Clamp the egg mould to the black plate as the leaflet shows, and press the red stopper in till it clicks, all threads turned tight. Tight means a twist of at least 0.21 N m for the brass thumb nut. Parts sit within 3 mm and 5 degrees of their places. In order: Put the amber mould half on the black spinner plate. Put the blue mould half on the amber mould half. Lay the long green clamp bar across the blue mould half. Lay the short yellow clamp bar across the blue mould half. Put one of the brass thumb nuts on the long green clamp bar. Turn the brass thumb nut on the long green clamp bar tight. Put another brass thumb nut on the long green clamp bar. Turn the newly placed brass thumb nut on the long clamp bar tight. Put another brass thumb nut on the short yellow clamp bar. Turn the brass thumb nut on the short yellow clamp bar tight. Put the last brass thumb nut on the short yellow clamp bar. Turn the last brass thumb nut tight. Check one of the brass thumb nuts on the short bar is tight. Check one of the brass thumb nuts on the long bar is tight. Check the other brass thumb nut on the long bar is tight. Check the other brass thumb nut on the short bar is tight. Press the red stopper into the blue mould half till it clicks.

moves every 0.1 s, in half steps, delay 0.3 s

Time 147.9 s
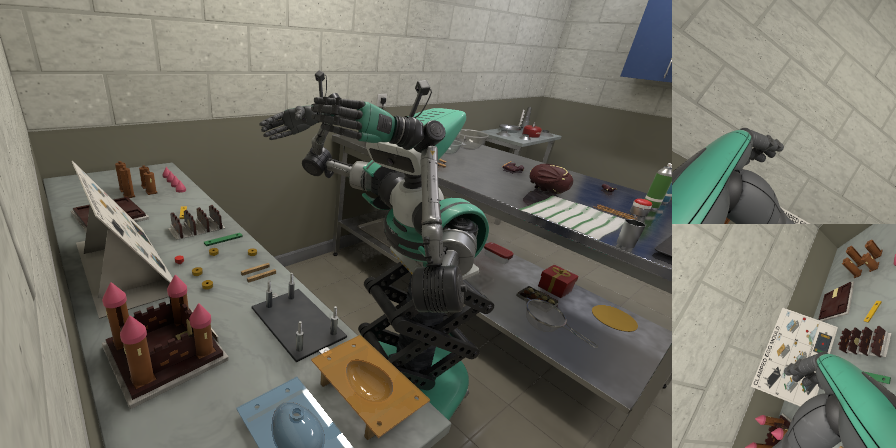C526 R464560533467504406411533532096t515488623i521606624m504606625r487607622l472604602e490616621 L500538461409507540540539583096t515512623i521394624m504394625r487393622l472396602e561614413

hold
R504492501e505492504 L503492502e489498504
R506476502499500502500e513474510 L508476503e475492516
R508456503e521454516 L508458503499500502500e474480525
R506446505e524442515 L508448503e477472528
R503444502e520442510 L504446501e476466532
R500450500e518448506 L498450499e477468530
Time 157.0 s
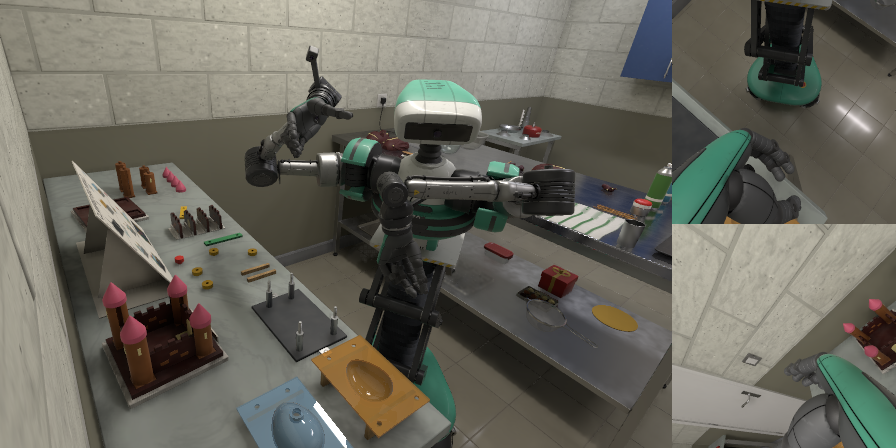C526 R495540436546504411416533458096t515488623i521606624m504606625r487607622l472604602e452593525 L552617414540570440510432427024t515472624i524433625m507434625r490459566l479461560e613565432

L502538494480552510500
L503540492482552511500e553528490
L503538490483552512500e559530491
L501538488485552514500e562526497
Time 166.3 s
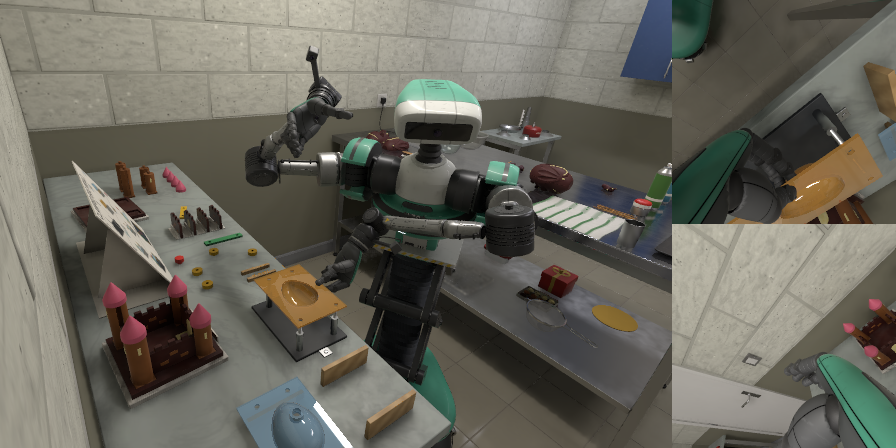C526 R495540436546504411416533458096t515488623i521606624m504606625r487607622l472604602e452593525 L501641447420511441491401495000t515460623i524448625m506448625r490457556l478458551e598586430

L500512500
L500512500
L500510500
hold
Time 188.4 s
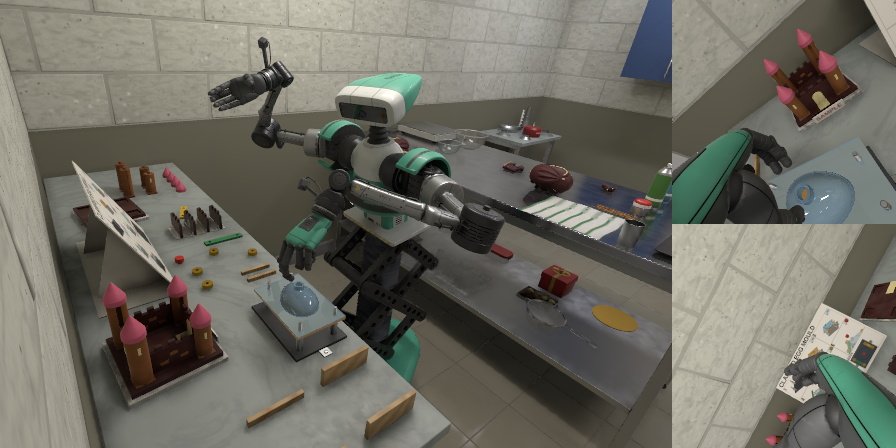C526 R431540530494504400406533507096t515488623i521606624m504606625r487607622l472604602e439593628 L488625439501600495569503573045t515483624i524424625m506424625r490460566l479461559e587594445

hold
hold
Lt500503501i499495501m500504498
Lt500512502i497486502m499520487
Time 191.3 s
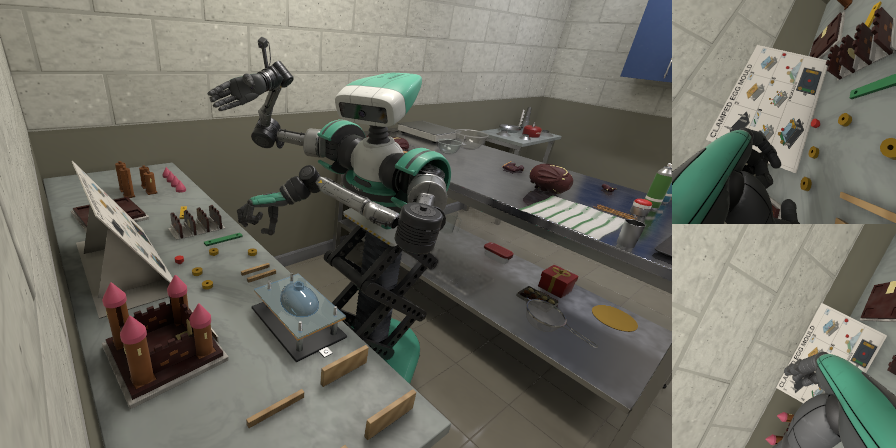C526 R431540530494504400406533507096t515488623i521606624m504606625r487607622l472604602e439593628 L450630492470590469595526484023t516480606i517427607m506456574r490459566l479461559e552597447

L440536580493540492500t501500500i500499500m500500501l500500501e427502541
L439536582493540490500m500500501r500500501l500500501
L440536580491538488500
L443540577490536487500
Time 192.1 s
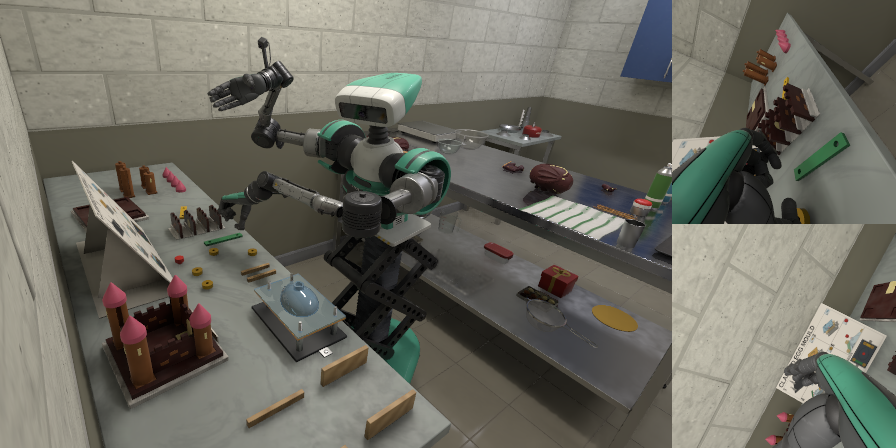C526 R431540530494504400406533507096t515488623i521606624m504606625r487607622l472604602e439593628 L425646528466591478571509431022t517479606i517427607m506456574r490460566l478461560e521598466

L496508505
hold
hold
hold
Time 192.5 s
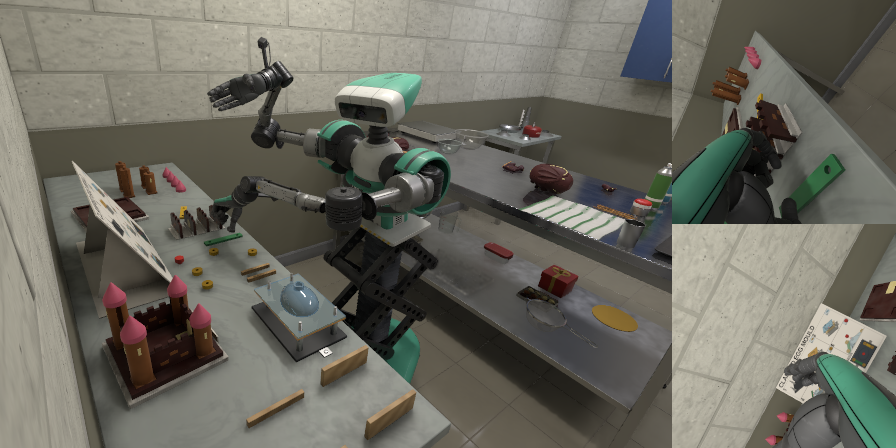C526 R430540530494504400406533507096t515488623i521606624m504606625r487607622l472604602e439593628 L419654537470593478560500420022t517479606i517427607m506456574r490460566l479461560e512601477

hold
L499514494
L500528490499498502500e501506498
L500538490499496502500
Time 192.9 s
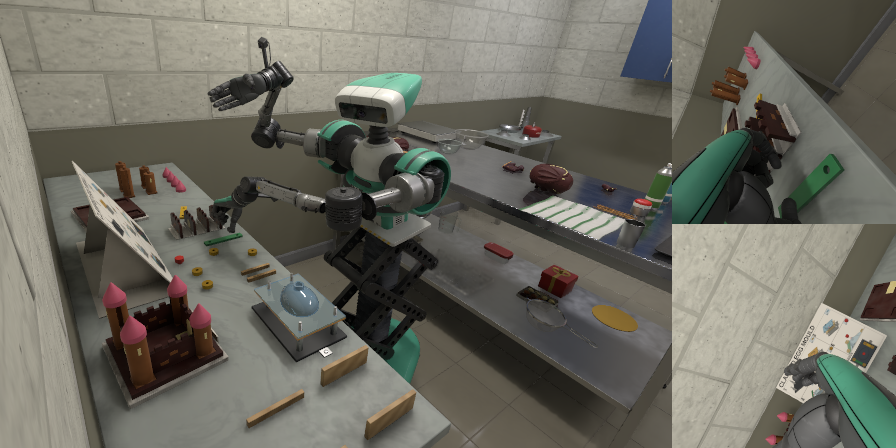C526 R431540530494504400406533507096t515488623i521606624m504606625r487607622l472604602e439593628 L419654537470593478560501420022t517479606i517427607m506456574r490460566l479461560e512601477

L500536493
L501534496
L501526498
L500514500
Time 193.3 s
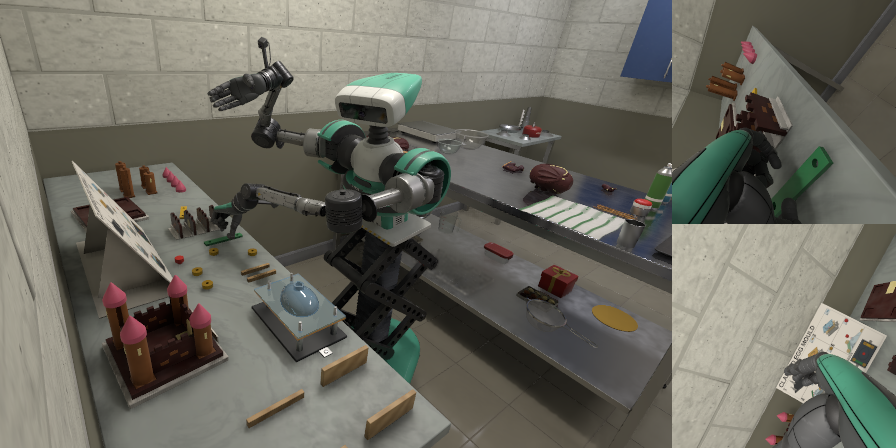C526 R431540530494504400406533507096t515488623i521606624m504606625r487607622l472604602e439593628 L419661535470592477561501421022t517479606i517427607m506456574r490460566l479461560e513602476

Li500500501
Lt500500501
hold
Lt500498501i500502501
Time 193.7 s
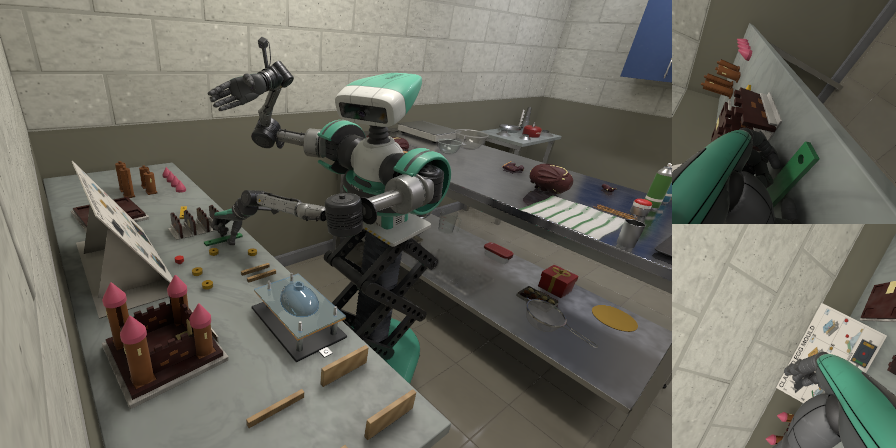C526 R431540530494504400406533507096t515488623i521606624m504606625r487607622l472604602e439593628 L419665535469592477561501421022t517479606i517428607m506456574r490460566l479461560e513605477

Lt501492500i501507500
Lt501488500i502512500
Li502512500
Lt501493500i501507501
Lt500503500i500500499
Lt500501498i500504498m500500498r500500498l500500498
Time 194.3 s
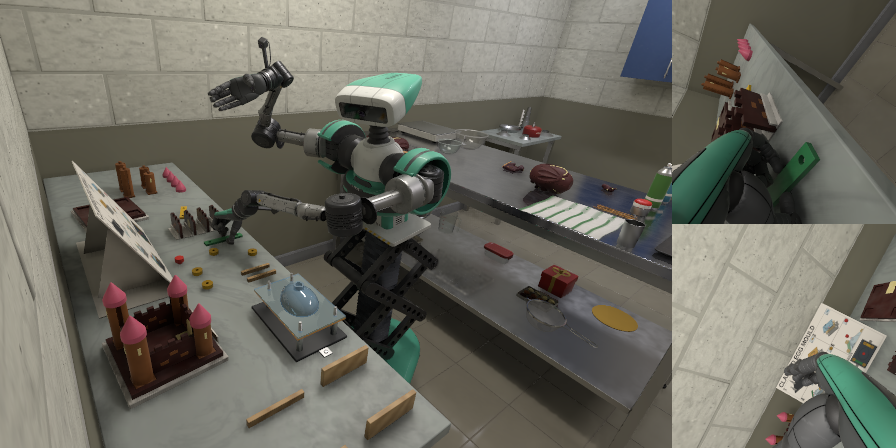C526 R431540530494504400406533507096t515488623i521606624m504606625r487607622l472604602e439593628 L418665535469592477561501421010t517471606i518436607m506456574r490460566l479461560e513605477

Lt500498497i501507496m500500497r500500497l501500497
Lt501496498m500500497
Lt501492498i501509498m500500497r500500497l501499497
Lm500500497r500500497
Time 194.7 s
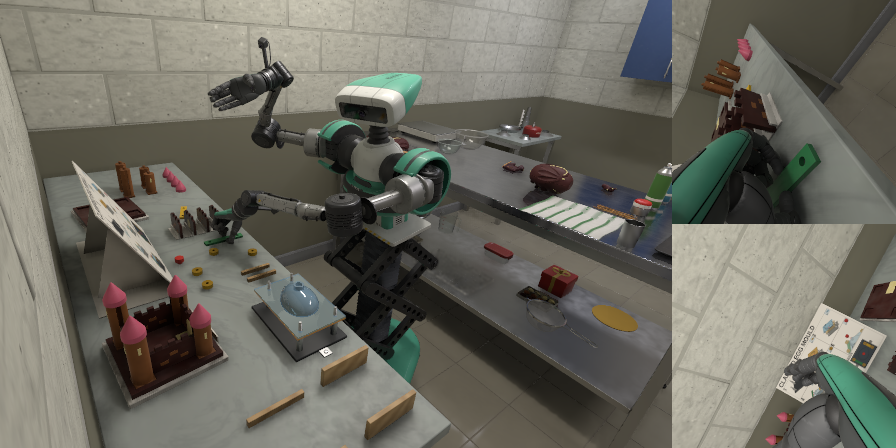C526 R431540530494504400406533507096t515488623i521606624m504606625r487607622l472604602e439593628 L418665535469592477561501421010t517472606i518437607m506456573r490460565l478461559e513605477

Lt501493497i502510496m500500497l500500498
Li502510496m500500497r500500497l500500498
L501504498
L501488498m500500497r500499497l500499498
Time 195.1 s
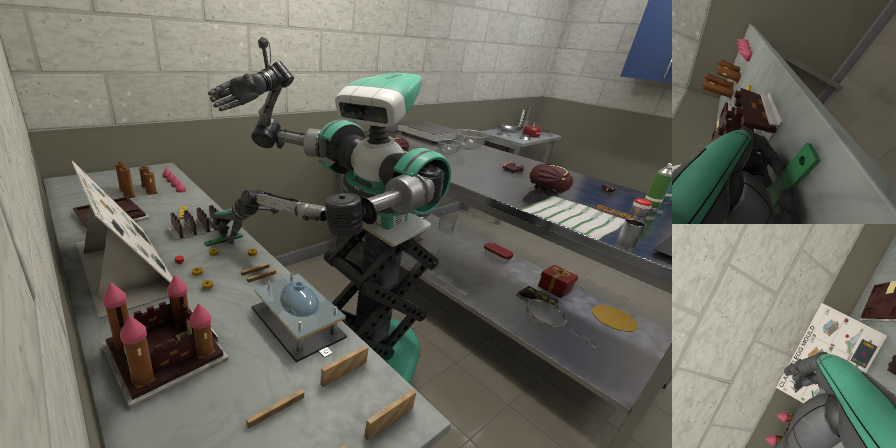C526 R431540530494504400406533507096t515488623i521606624m504606625r487607622l472604602e439593628 L419664535469592477561501421009t517470606i518437608m506456569r490460561l479460555e513605477

L504470495
L510450483t500495497i501509496m500500497r500499498l500499498
L525442466t499498498i500506497m500499498e526466462
L542442447t499497498i501507497m500499498r499499498e544464445
L553448430t499496497i501508496m500499499l500499499e558472436
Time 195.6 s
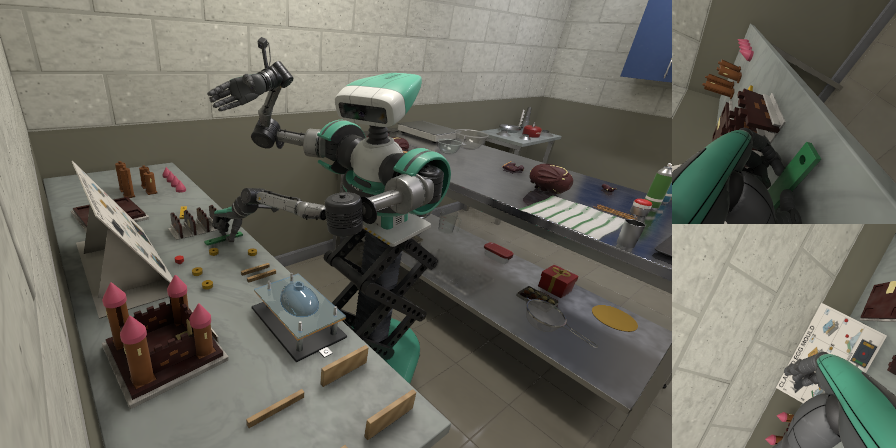C526 R430540530494504400406533507096t515488623i521606624m504606625r487607622l472604602e439593628 L419662535470593477561501421009t518470607i518438608m506456565r490459558l479459553e513604476

L560458420500500500500t500495497i502509496r499499499e569480434
L562464417t500494496i502510495r500499500e575484439
L562466417498500499500t500493496e578486446
L562468417r500499500e580488453
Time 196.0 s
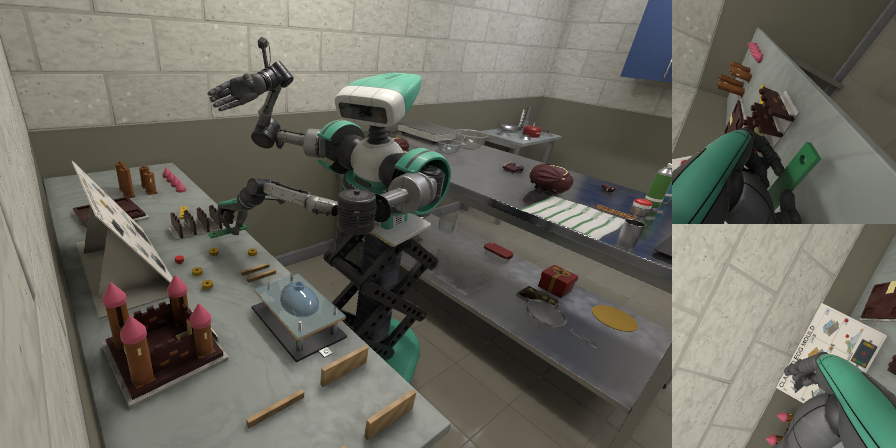C526 R431540530494504400406533507096t515488623i521606624m504606625r487607622l472604602e439593628 L427650524469592477561501421009t518470607i518438608m506455563r490458556l478459551e522597465

L562472417e584492458
L563472415e584492465
L563474415e587496470
L563474415498500499500e588498476
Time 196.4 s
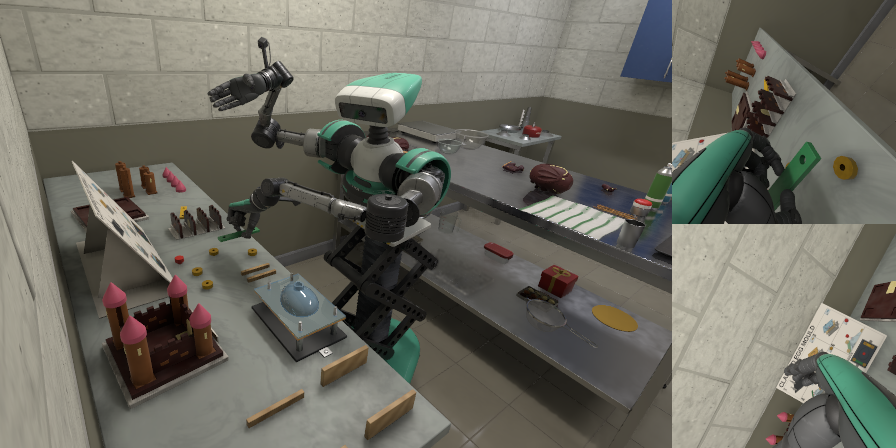C526 R431540530494504400406533507096t515488623i521606624m504606625r487607622l472604602e439593628 L440643506469592477561501421009t518470607i518438608m506455563r490457556l478458551e539595453

L565476413e585498483
L565478413e586500489
L565478413e582502494
L565480413e578502499
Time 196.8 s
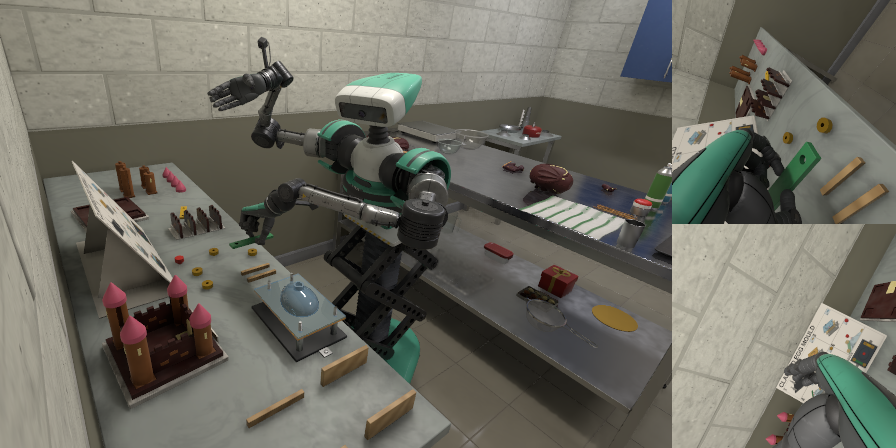C526 R431540530494504400406533507096t515488623i521606624m504606625r487607622l472604602e439593628 L453637488469592476561501421009t518470607i518438608m506455563r490457556l478458551e558593446

L565482413498502499500e572502504
L565478413e567502507
L566484415e563500509
L565486413e559500511
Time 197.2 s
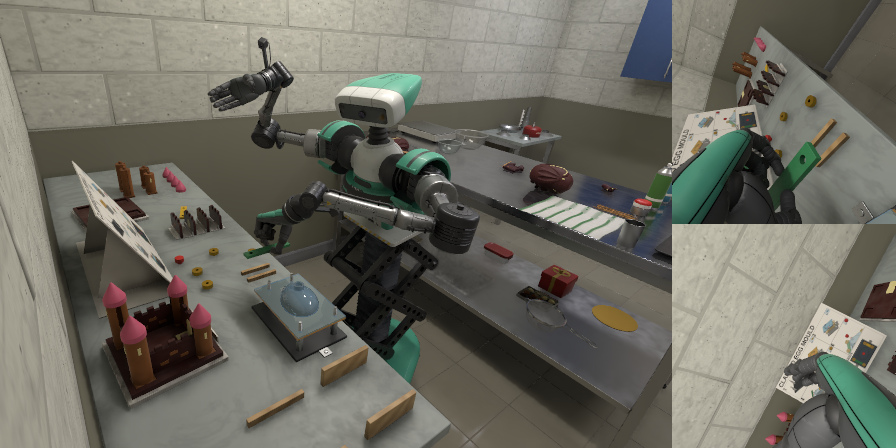C526 R431540530494504400406533507096t515488623i521606624m504606625r487607622l472604602e439593628 L467633469469592476561500421009t518470607i518438608m506455563r490457556l478458551e576594444

L565488413
L565492413
L565498413
L562506417
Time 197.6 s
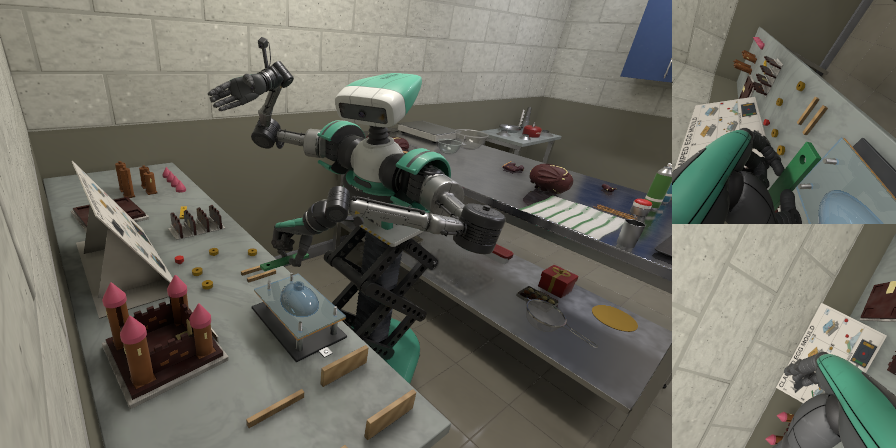C526 R431540530494504400406533507096t515488623i521606624m504606625r487607622l472604602e439593628 L480629450468592476561500420009t518470607i518438608m506455563r490457556l478458551e590594446

L557522427498500499500
L547538440
L529546462
L514544481t498497497i501508496
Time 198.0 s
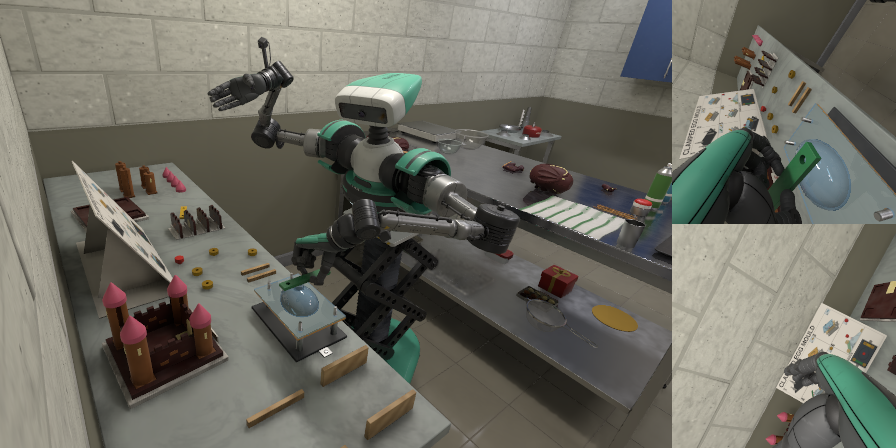C526 R431540530494504400406533507096t515488623i521606624m504606625r487607622l472604602e439593628 L494628432468592476561500420009t518470607i518438608m506455563r490457556l478458551e598595448

L505526494t498499498i501506497
hold
hold
Li501505498m500500501
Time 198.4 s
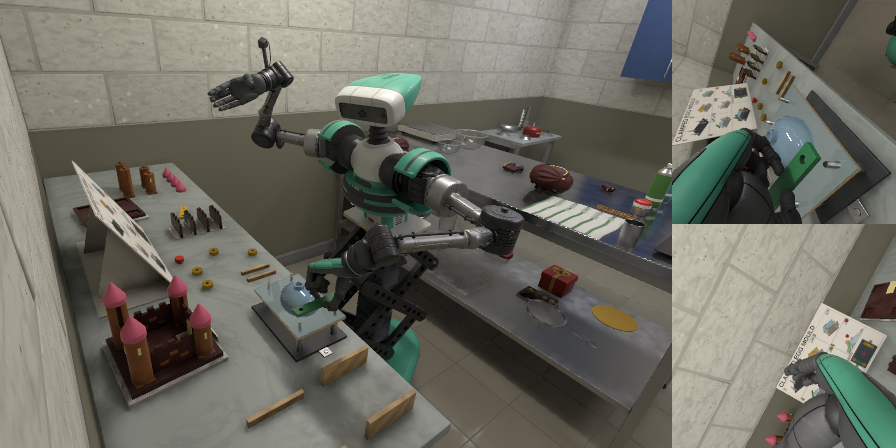C526 R431540530494504400406533507096t515488623i521606624m504606625r487607622l472604602e439593628 L501637422468592476560500420009t518470607i518438608m506455563r490457556l478458551e601596450

hold
hold
L499498502
hold
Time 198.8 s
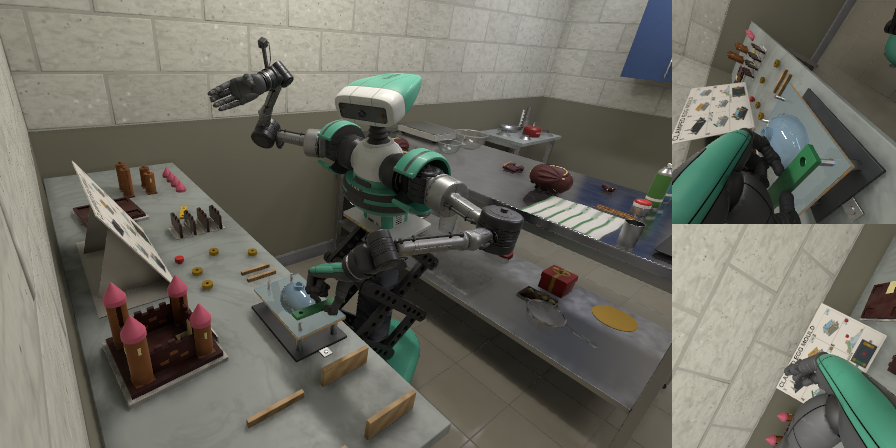C526 R431540530494504400406533507096t515488623i521606624m504606625r487607622l472604602e439593628 L501638422468592476561500420010t517471606i518438608m506455563r490457556l478458551e602596450

hold
L500498500
hold
hold
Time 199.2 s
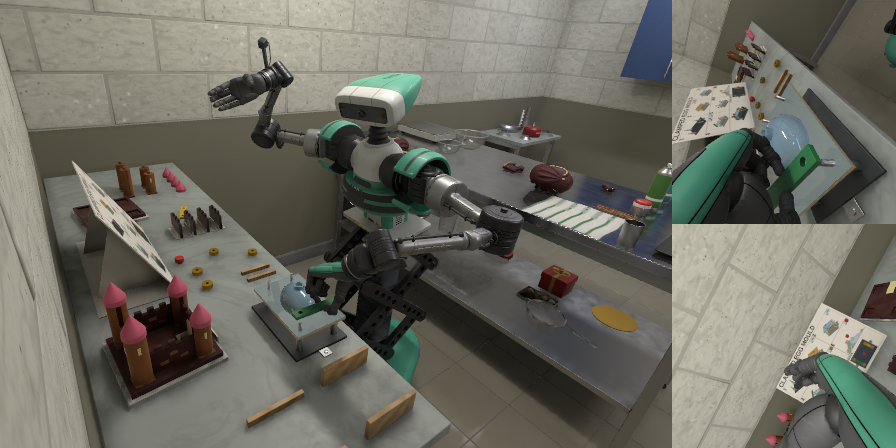C526 R431540530494504400406533507096t515488623i521606624m504606625r487607622l472604602e439593628 L501638422468592476561500420010t517471606i518438608m506455564r490457556l478458551e601596450

L500504500502500501500
L500510500506498502500
L500514500506498502500
L500514500506500502500
L502514501506500502500
L502514501506498502500
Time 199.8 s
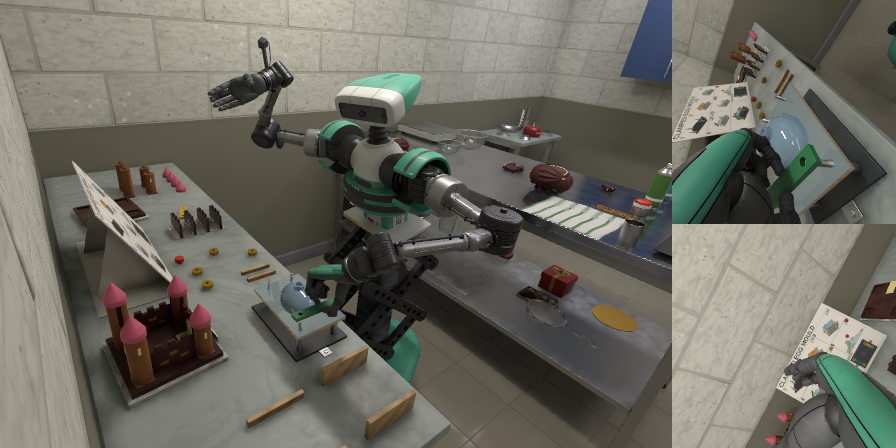C526 R431540530494504400406533507096t515488623i521606624m504606625r487607622l472604602e439593628 L501640422468592478561502421010t517471606i518438608m506455564r490457556l478458551e601597450

L500512500
L500512500
hold
hold
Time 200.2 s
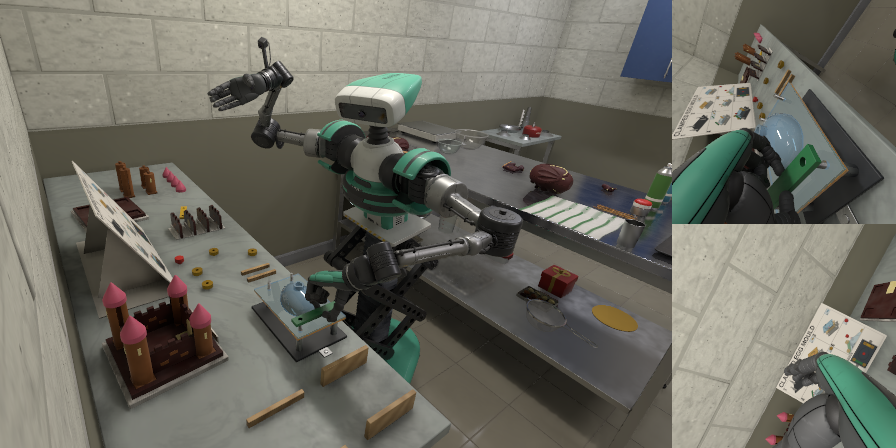C526 R431540530494504400406533507096t515488623i521606624m504606625r487607622l472604602e439593628 L501643422467592481562507422010t517471606i518438608m506455564r490457556l478458551e601597450

hold
L502502501503500502500
L503506500506502505500
L501508498506502505500
L500506500506500505500
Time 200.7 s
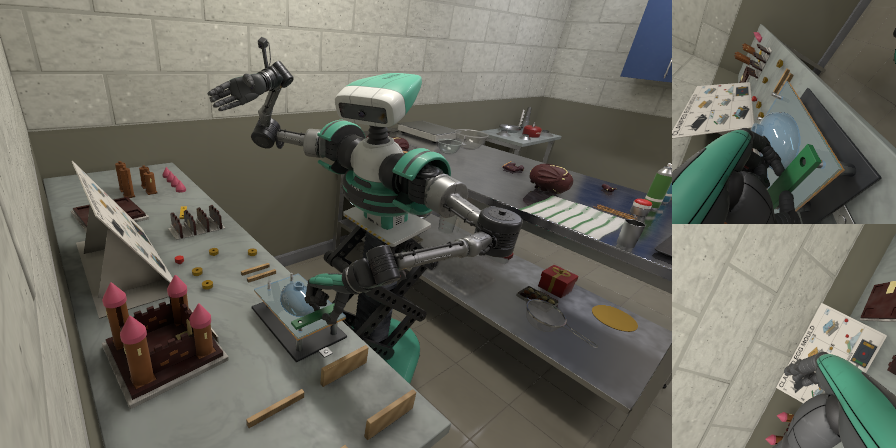C526 R431540530494504400406533507096t515488623i521606624m504606625r487607622l472604602e439593628 L501644422467592481562507422010t517471606i518438608m506455564r490457556l478458551e601597450

L502506501505500506500
L502508501505500506500
L500506500505500504500
Lt500498499i501506497l501500501
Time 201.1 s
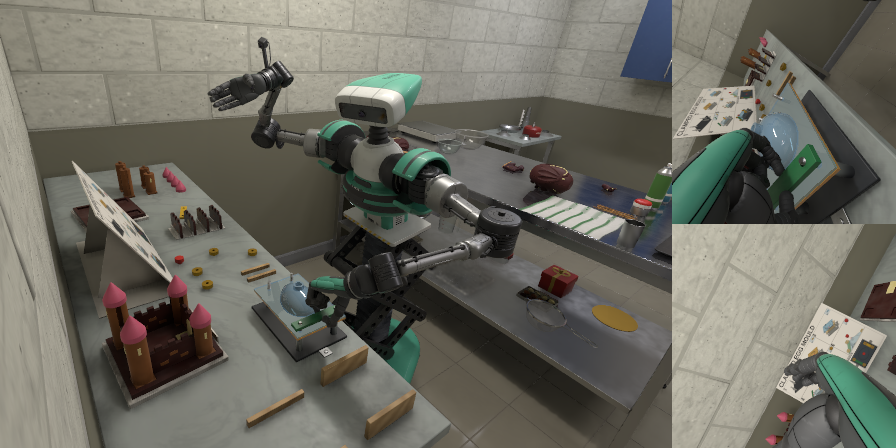C526 R431540530494504400406533507096t515488623i521606624m504606625r487607622l472604602e439593628 L501646422463592486561512422010t517471606i518438608m506455564r490457556l478458551e601598450

L500502500t500497499i501507496
Lt500496499i501508496m500500499
Lt500497498i501507496
Lt500499499i501504498l500500499
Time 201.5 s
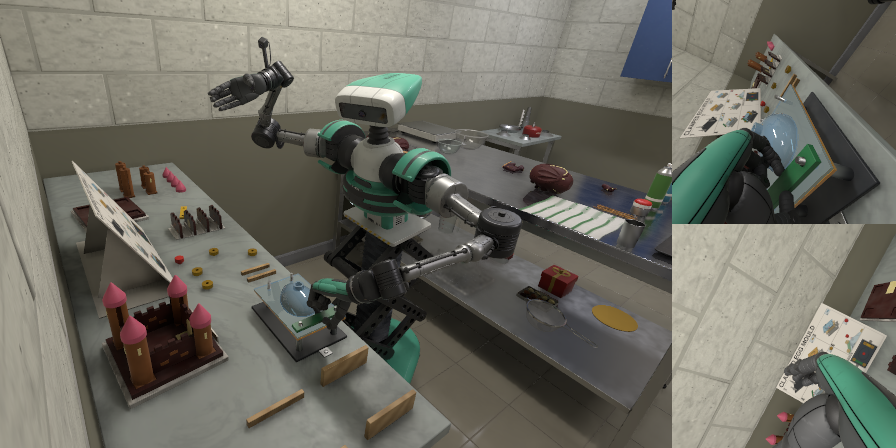C526 R431540530494504400406533507096t515488623i521606624m504606625r487607622l472604602e439593628 L501646422460591489561517422010t517471606i518438608m506455564r490457556l478458551e602598450

Lt500500499i500501499l500500499
L501500498t500501500i500499500m500500501l500500501
L501494498t500502500i500499500l500500501
L501482498t500502500i500498500
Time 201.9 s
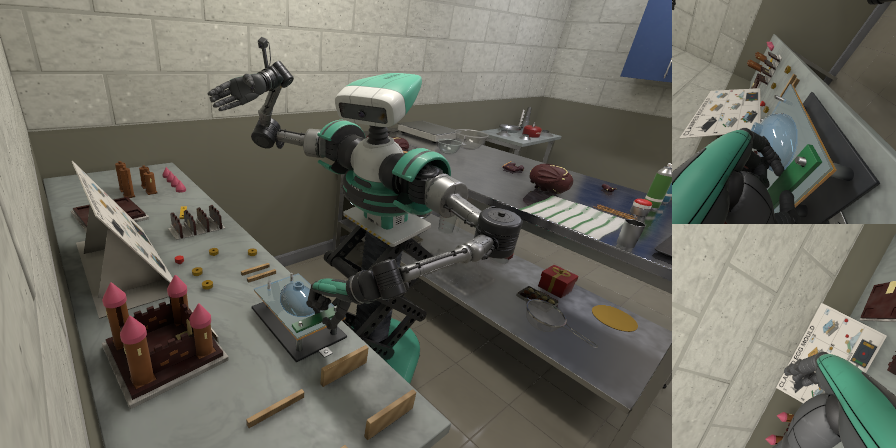C526 R431540530494504400406533507096t515488623i521606624m504606625r487607622l472604602e439593628 L501646422461591489561517422009t517471607i518438608m506455563r490457556l478458551e602598450

L501466498t500503500i500498500
L500454500t500503500i499495500m500501504r500500503l500500501
L500444500t500502500m500501507r500500504l501503503
L502442501m500501507r500501504l501502503
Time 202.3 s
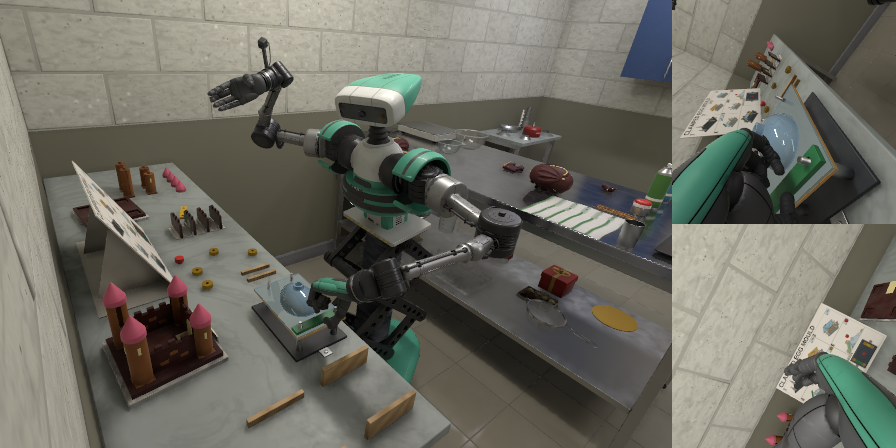C526 R431540530494504400406533507096t515488623i521606624m504606625r487607622l472604602e439593628 L501645422461591489561517422012t517473607i518436608m506455564r490457556l478458552e602598450

L500460500m500500506r500504505l501502505
Lr500503504
Lt500499500r500501504l500501504
Lm500500501r500500502l500500502
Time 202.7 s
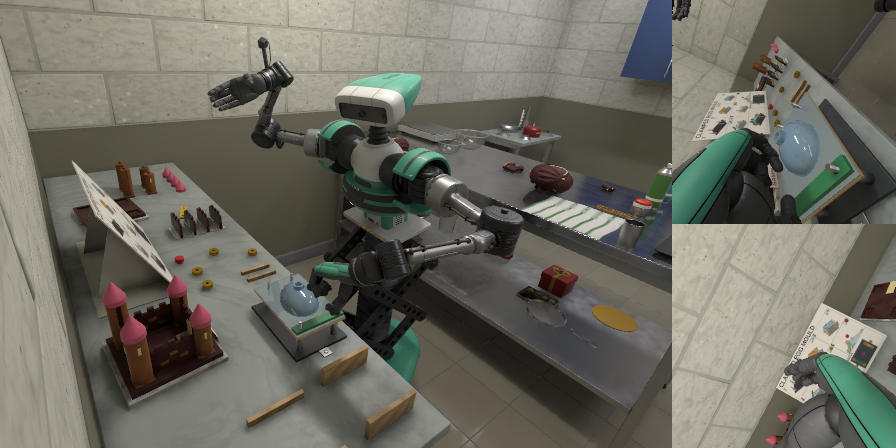C526 R431540530494504400406533507096t515488623i521606624m504606625r487607622l472604602e439593628 L501634422461591489561517422017t517475607i517432608m506456570r490457560l478460554e602597450

Lr500500502
Ri499500500m500493500r500499500 Lm500500501r500500501l501500501
Ri497500500m500467494r500480501l501492504
Ri495500500m501445473r501448487l503463506
Ri495500500m502449457r502438457l507439486
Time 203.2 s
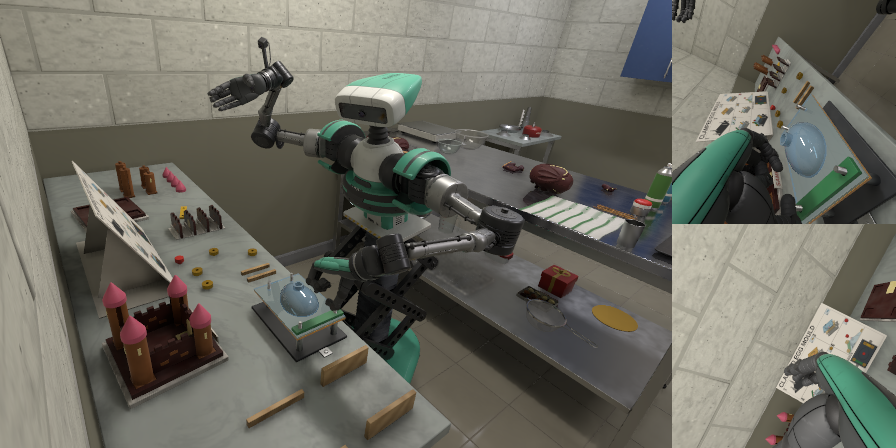C526 R431540530494504400406533507096t515488623i521606624m504606625r487607622l472604602e439593628 L501632422461591489561516422016t517475607i517431608m506456574r490460565l478461559e602596450

Rm502472461r502458447l506447460
Rm501492478r502486461l505474456
Rm500497492r501499487
Rm500500495r500500498
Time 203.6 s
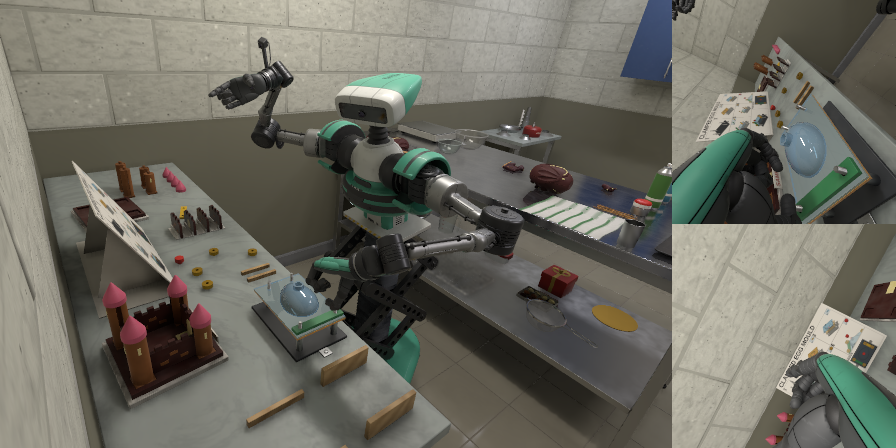C526 R431540530494504400406533507075t515488623i516605624m505552600r488554607l474565607e439593628 L501632422461591489561517422016t517474607i517431608m506456574r490460566l479461560e602596450

Rm500500496r500500498
Rr500501497l500500498
Rr500500498
Rr500500499l500500498
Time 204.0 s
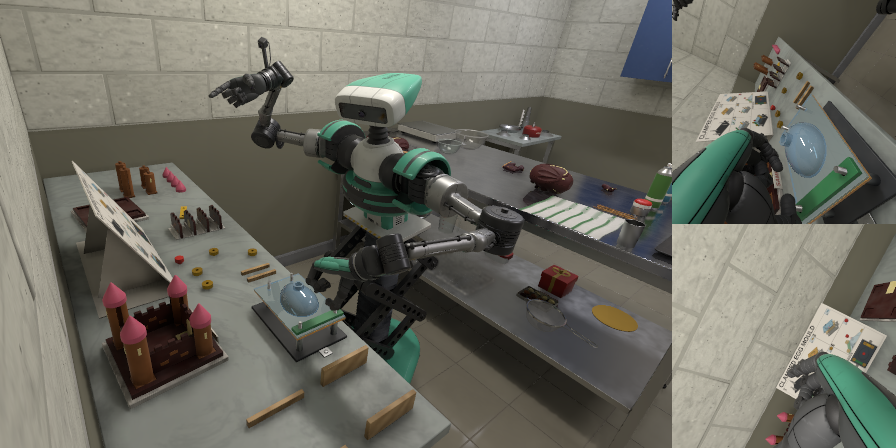C526 R431540530494504400406533507071t515488623i515605624m506543577r490540569l479539564e439593628 L501632422461591489561517422016t517474607i517431608m506456574r490460566l479461560e602596450

Ri500498501r500500499l500500498
Rt500506502i500488502
Rt500511501i500483499
Rt500511501i500486497
Rt500510500i500490490
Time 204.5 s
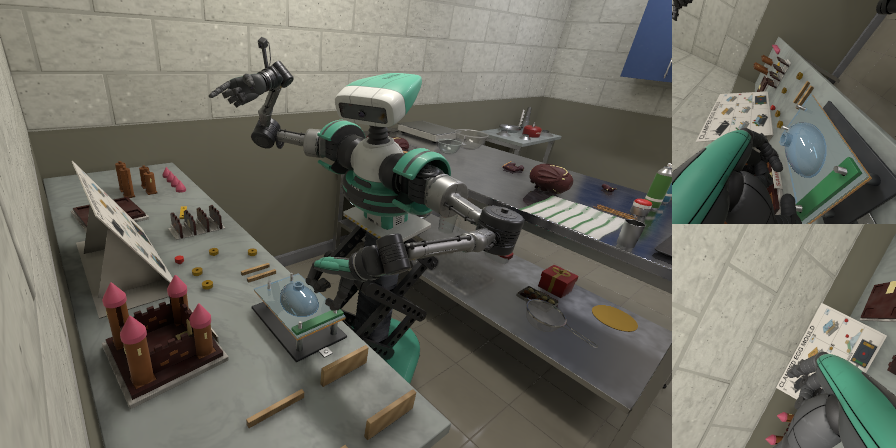C526 R431540530494504400406533507071t515488623i515604624m506543574r490540566l479539561e439593628 L501632422461591489561517422016t517474607i517431608m506456574r490460566l479461560e602596450

Rt500509495i501490484
Rt500511489i501490487
Rt500512483i501491492
Rt500510486i500497498
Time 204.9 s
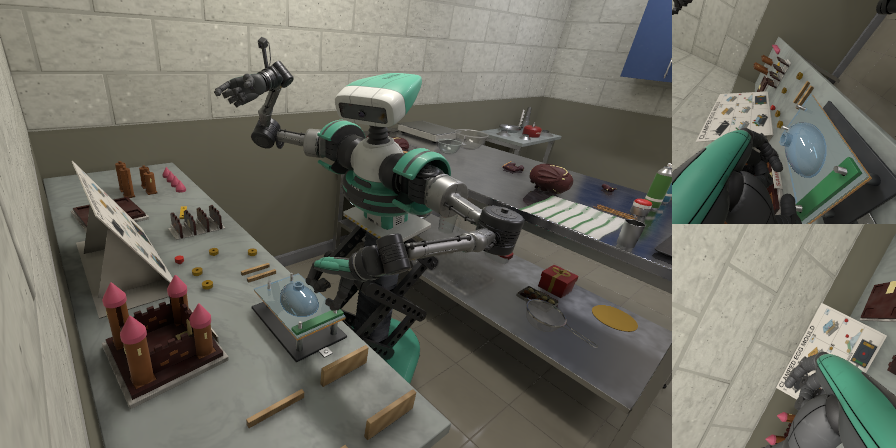C526 R431540530494504400406533507047t515501624i515584618m506543574r490540566l479539560e439593628 L501632422461591489561517422016t517474607i517431608m506456574r490460566l479461560e602596450

Rt500508494
Rt500507500i501491497m500500499r500500499l500500498
Rt500500499i500498500m501500500r499500500l500500499
Rt501500498r500500501
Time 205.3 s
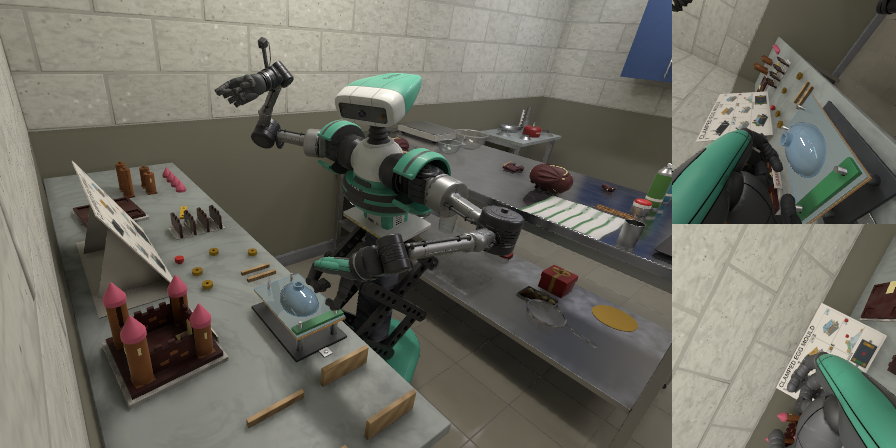C526 R431540530494504400406533507027t516516608i516574607m506543574r490540566l479539560e439593628 L501632422461591489561517422016t517474607i517431608m506456574r490460566l479461560e602596450

Rm500500501r500500501
Rt500503499i500497499m499500500
Rt501513497i502487495m500500497r500500497l501501498
Rt500501500i500501500m500501500r500500499l501500500
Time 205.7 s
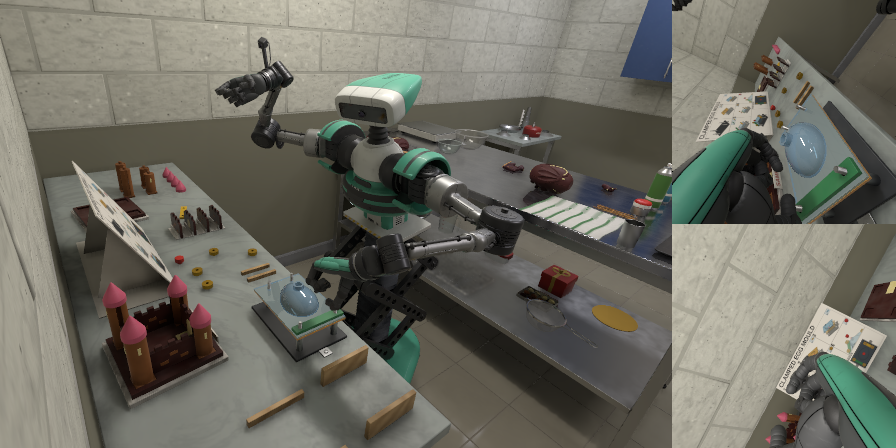C526 R431540530494504400406533507024t516519607i517572607m507543574r490540566l478539559e439593628 L501632422461591489561517422016t517474607i517431608m506456574r490460566l479461560e602596450

Rt500498501i499505502m500500501r500500501
hold
Rr500500501l500500501
hold
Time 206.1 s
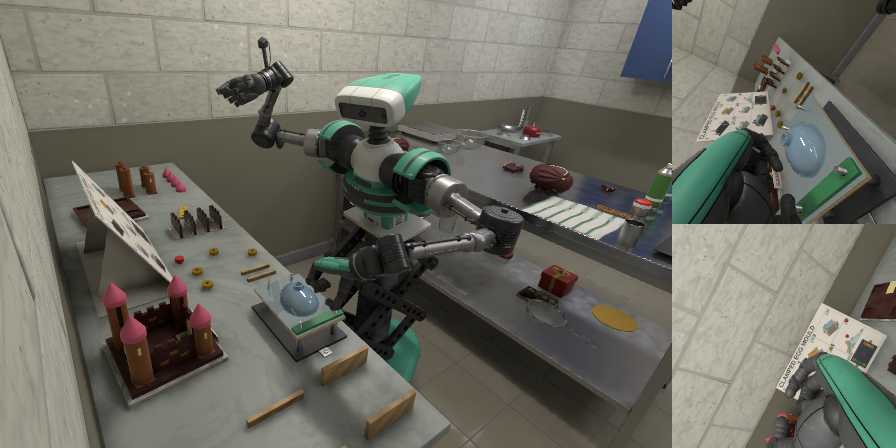C526 R431540530494504400406533507015t517525605i517567606m506544573r490540565l479539558e439593628 L501632422461591489561517422016t517474607i517431608m506456574r490460566l479461560e602596450

R504500495498496496500
R510504487496490492500
R514508481492482487500e502506504
R521508476488476479500e502508507
R528508473484472471500e500516503
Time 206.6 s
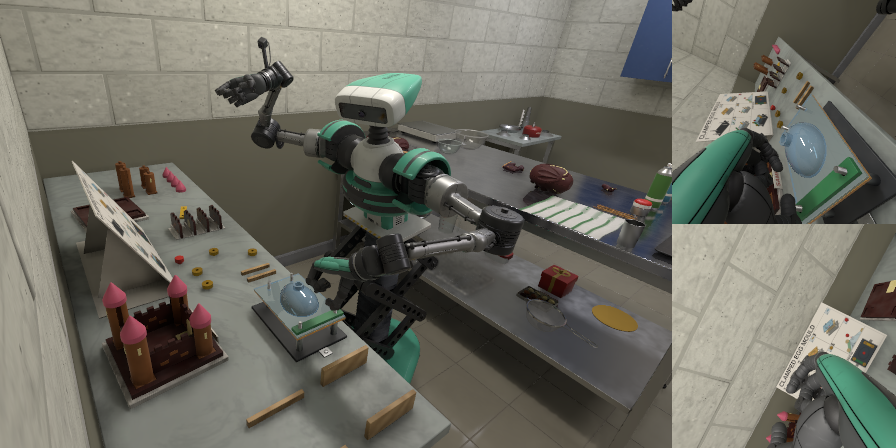C526 R431540529495503400406534506021t516521607i517572608m506543574r490540566l479539560e439593628 L501632422461591489561517422016t517474607i517431608m506456574r490460566l479461560e602596450

R534504471482466464500e500518500
R537498470478462456500e500520503
R535490476471458448500e502524504
R531480486465458439500e503528502
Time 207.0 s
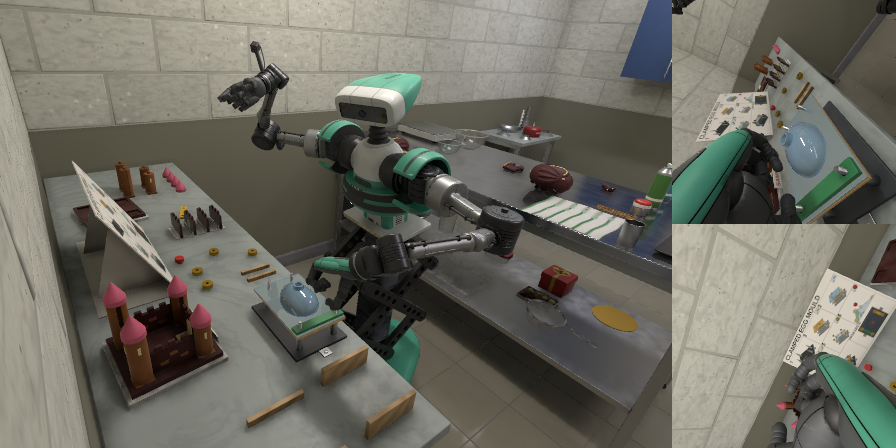C526 R436541524511494401413548487021t516521607i517572608m506543574r490540566l479539560e439596628 L501632422461591489561517422016t517474607i517431608m506456574r490460566l479461560e602596450

R521466496461458428500e504532505
R504454505457460420500e505532506
R477448518454462411500e507534508
R446444529450466403500e508536506
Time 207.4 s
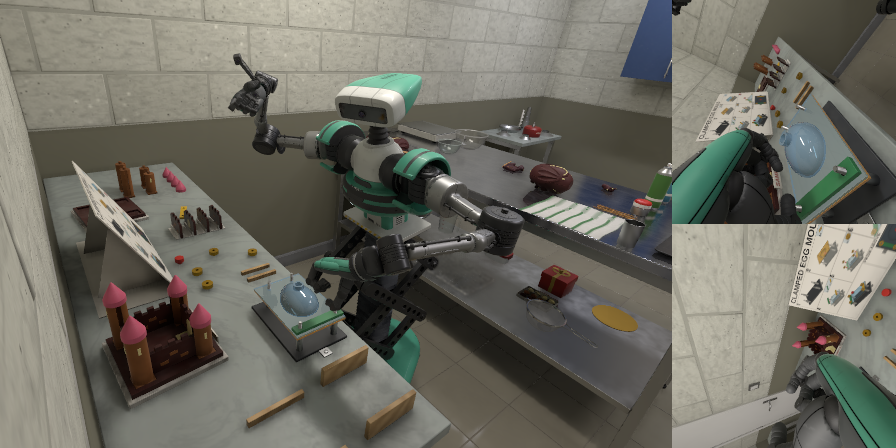C526 R444538519532465412445568452021t516521607i517572608m506543574r490540566l479539560e439601628 L501632422461591489561517422016t517474607i517431608m506456574r490460566l479461560e602597450

R410452540449472394500e508538509
R374470548448478389500e510538510
R343498553449486384500e513538510
R320530558451492378500
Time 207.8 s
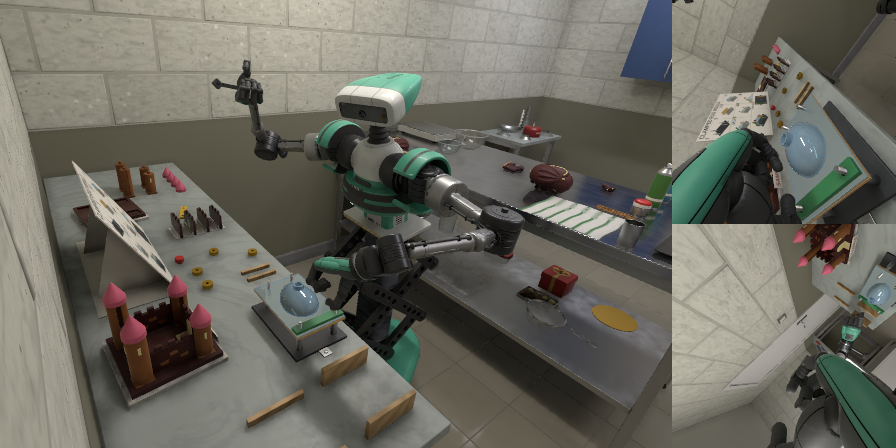C526 R440525523515421441508561421021t516521607i517572608m506543574r490540566l479539560e440607630 L501632422461591489561517422016t517474607i517431608m506456574r490460566l479461560e602596450

R307572561451498376500
R307618561453506375500e516538509
R320660560458510376500e516538509
R346694559464516378500e516532512
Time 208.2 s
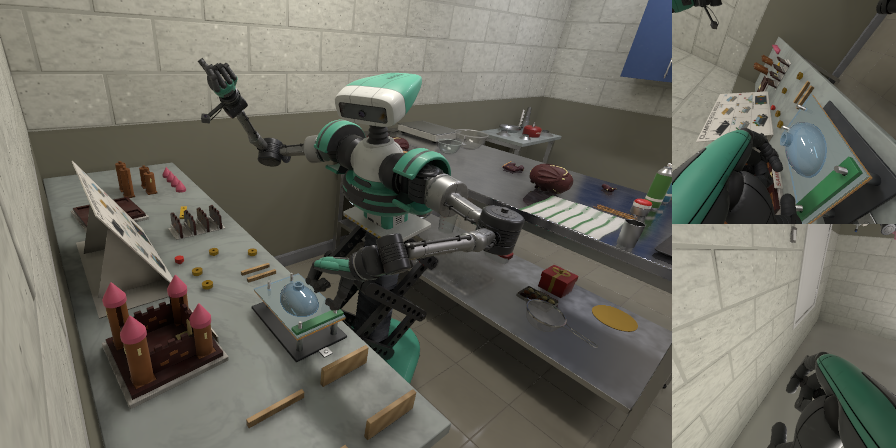C526 R405524536447420472546500411021t516521607i517572608m506543574r490540566l479539560e443614632 L501632422461591489561517422016t517474607i517431608m506456574r490460566l479461560e602596450

R381714559470520380500e518528513
R421724556475522386500e516524512
R458726553479524392500
R490716550484524398500
